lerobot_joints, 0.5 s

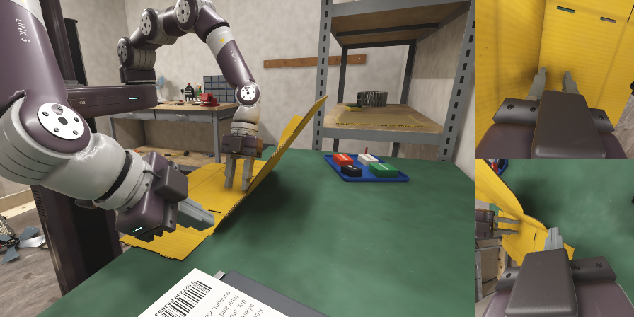R joints 22 82 -11 71 -120 -58 94, 597 -234 928, 28 68 -68, 44 -72 -54, 0. L joints -12 66 8 74 -140 -33 69, 531 14 879, 1 -35 -94, -100 -3 0, 35. Torso joints 805. Base. Camera 796 -506 1126, -43 85 -29, 90 44 -2
{"right_j1.pos": 22.5, "right_j2.pos": 81.8, "right_j3.pos": -10.9, "right_j4.pos": 70.9, "right_j5.pos": -119.7, "right_j6.pos": -58.0, "right_j7.pos": 94.3, "right_grip.pos": 0, "left_j1.pos": -11.5, "left_j2.pos": 66.3, "left_j3.pos": 8.3, "left_j4.pos": 74.1, "left_j5.pos": -140.4, "left_j6.pos": -32.9, "left_j7.pos": 69.3, "left_grip.pos": 37, "t1.pos": 805.1, "forward.pos": 0.0, "left.pos": 0.0, "turn_left.pos": 0.0}

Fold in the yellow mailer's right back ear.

{"right_j1.pos": 16.0, "right_j2.pos": 85.9, "right_j3.pos": -9.6, "right_j4.pos": 67.4, "right_j5.pos": -115.1, "right_j6.pos": -52.5, "right_j7.pos": 94.2, "right_grip.pos": 0, "left_j1.pos": -11.3, "left_j2.pos": 67.4, "left_j3.pos": 8.5, "left_j4.pos": 73.2, "left_j5.pos": -139.8, "left_j6.pos": -32.8, "left_j7.pos": 68.7, "left_grip.pos": 38, "t1.pos": 804.7, "forward.pos": 0.1, "left.pos": 0.0, "turn_left.pos": 0.0}
